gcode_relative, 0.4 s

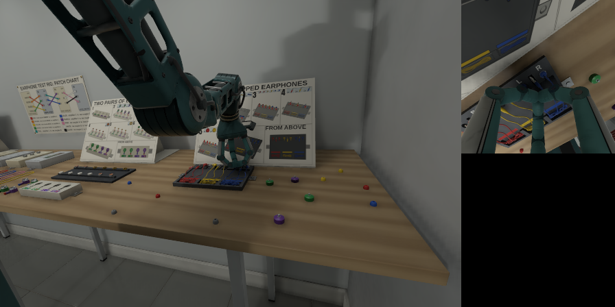R 337 410 22, 2 -20 -98, -10 -98 20, 0, tips 0 -8 135, 6 4 136, -7 4 135. Base. Camera 195 -172 255, 20 93 -30, 97 -24 -10

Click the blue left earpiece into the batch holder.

G91 G1 X-4.9 Y9.4 Z15.6 A5.4 B0.5 C0.5 S0.0
